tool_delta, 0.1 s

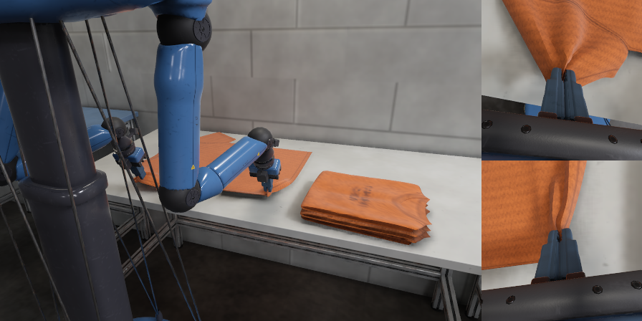R 76 555 1052, 13 91 38, 95 0 -32, 4. L -379 527 1123, 14 91 40, 95 0 -32, 5. Base. Camera 599, -1 40 92, 100 3 0

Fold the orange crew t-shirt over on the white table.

R509501492500499500502 L521501483500499500495 B500500500
